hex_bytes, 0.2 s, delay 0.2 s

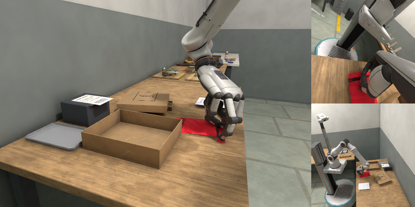R 200 275 563, -11 99 -11, 54 -3 -84, 0, tips 22 58 154, 27 73 156, 9 64 89, -21 116 172, -31 59 72. Base. Camera 283, 0 33 95, 100 -1 0

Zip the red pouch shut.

8167DB7FB81D7EC87AFFF8008008008008008008008008008308397F3800800800800804803
